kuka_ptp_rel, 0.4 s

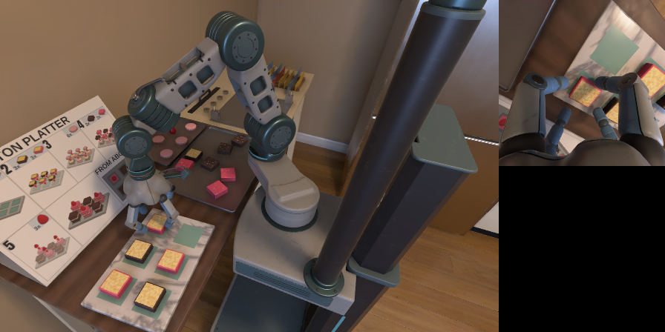R joints 47 -98 17 114 0 49 -32, 394 152 54, 0 0 -100, 12 99 0, 69, tips 0 -44 158, 44 0 158, 0 44 158, -43 0 157. Torso joints 578. Base. Camera 19 500 645, 24 -72 -66, -93 -36 5

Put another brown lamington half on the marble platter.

PTP_REL {A1 6.91, A2 4.00, A3 -5.69, A4 4.57, A5 0.13, A6 1.15, A7 -11.01}
GRIP(58.1)
SET_thumb({thumb_x 0.0, thumb_y 5.9, thumb_z -0.1})
SET_index({index_x -5.7, index_y 0.0, index_z -0.3})
SET_middle({middle_x 0.0, middle_y -6.0, middle_z -0.1})
SET_ring({ring_x 5.4, ring_y 0.0, ring_z -0.1})
